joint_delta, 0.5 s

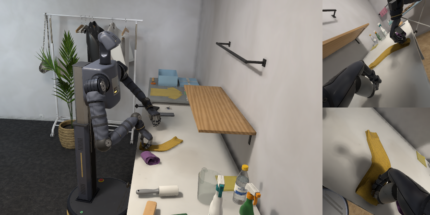R joints 15 23 -63 119 2 -91 56, 339 -54 126, -19 -4 -98, 97 17 -20, 2, tips 15 38 124, 21 55 125, 4 55 124, -13 56 122, -28 58 109. L joints -33 64 -11 114 -54 15 93, 350 240 156, 26 -29 -92, -63 68 -39, 0, tips 10 -43 121, 21 -48 125, 4 -52 126, -13 -51 122, -27 -53 109. Torso joints 752. Base. Camera 683 -1699 1042, -14 93 -35, 98 17 6

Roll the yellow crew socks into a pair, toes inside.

R550455550430664406457522t500491501i500513500m499513502r500508500l500509500 L504499497500500501501500t499500499i500501499m500502499r500500500 B500500500
